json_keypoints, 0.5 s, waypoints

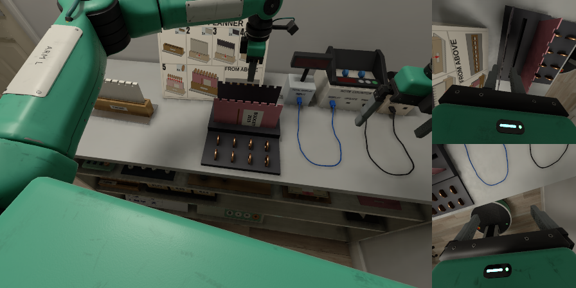R 486 -272 1011, 0 0 -100, 0 -100 0, 110. L 683 55 943, 0 0 -100, -99 -12 0, 26. Base. Camera 125 18 1327, 55 16 -82, 27 -96 0
{"right": {"points": [486.6, -272.1, 1131.3, 486.4, -207.1, 1011.4, 486.3, -337.1, 1011.3]}, "left": {"points": [682.9, 55.5, 1063.4, 660.4, 52.3, 943.4, 705.8, 58.0, 943.5]}, "base": [0.0, 0.0, 0.000]}

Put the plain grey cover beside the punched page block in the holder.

{"right": {"points": [486.6, -271.8, 1131.4, 486.3, -206.8, 1011.4, 486.3, -336.8, 1011.4]}, "left": {"points": [682.6, 56.0, 1027.0, 659.9, 52.9, 907.0, 705.3, 58.5, 907.0]}, "base": [-0.1, 0.0, 0.000]}
